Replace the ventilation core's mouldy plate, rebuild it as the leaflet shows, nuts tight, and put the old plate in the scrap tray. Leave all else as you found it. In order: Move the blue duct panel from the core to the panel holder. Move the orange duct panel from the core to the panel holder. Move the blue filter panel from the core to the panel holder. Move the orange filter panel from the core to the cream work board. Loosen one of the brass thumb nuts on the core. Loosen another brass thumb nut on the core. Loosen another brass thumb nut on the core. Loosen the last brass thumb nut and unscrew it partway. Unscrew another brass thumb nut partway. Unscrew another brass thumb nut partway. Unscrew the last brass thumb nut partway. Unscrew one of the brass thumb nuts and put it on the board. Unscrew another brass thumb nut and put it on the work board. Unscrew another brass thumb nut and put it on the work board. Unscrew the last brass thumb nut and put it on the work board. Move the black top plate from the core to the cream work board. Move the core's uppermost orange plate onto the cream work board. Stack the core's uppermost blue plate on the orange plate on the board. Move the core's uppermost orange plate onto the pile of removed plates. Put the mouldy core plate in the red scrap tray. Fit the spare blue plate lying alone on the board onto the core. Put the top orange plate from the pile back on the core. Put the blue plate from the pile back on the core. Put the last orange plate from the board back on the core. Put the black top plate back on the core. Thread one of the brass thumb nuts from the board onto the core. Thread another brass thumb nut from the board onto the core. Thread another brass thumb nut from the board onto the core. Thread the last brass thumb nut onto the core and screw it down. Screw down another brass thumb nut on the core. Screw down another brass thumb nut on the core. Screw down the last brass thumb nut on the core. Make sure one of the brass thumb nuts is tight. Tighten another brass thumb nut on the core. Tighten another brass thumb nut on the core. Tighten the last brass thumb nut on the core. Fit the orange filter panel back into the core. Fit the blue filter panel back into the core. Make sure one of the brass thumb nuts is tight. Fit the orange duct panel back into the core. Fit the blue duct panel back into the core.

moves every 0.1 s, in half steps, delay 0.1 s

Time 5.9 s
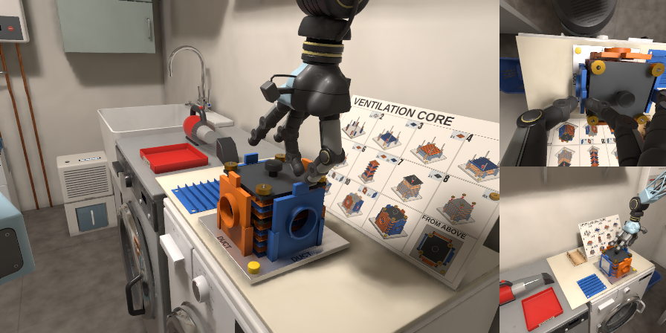C521 R530551378496600506452493587010t500480675i530624658m500513676r470624658e453406337

hold
R498510503
R496526507501502498500
R497534505
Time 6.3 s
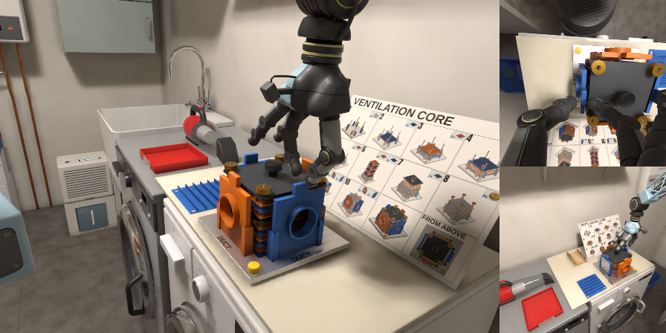C521 R530551379496600506452493587018t500478676i530624657m500519678r470624657e453407337

R499530502
R500518500
R499508502
hold
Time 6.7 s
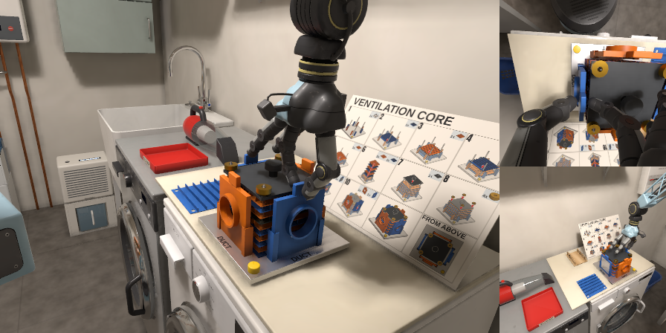C521 R530557379497600507452493588018t500478676i530625657m500519678r470625657e456408338

hold
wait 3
R501502498
R501506498
R500500500
